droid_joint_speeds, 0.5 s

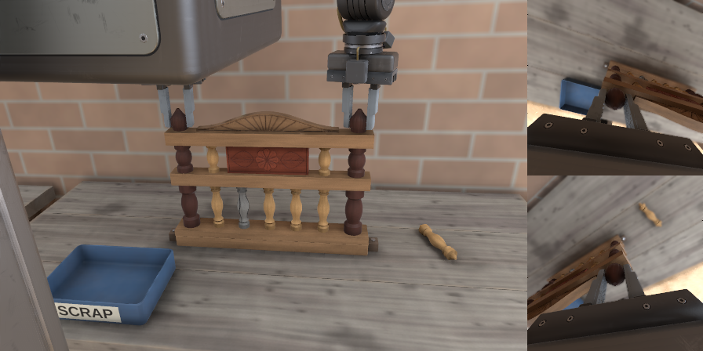R joints 90 29 -107 95 -73 -2 167, 531 -223 272, 0 0 -100, -20 -98 0, 30. L joints 104 7 -133 103 -48 5 -166, 490 114 272, 1 1 -100, 20 -98 -1, 32. Torso joints 894. Camera -212 -256 495, 88 26 -41, 26 -96 -4

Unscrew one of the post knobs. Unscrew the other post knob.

[0.09, -0.02, -0.16, 0.02, 0.13, 0.06, -1.19, 0.86, -0.10, 0.07, 0.17, -0.03, -0.19, -0.04, 1.15, 0.86, 0.003]
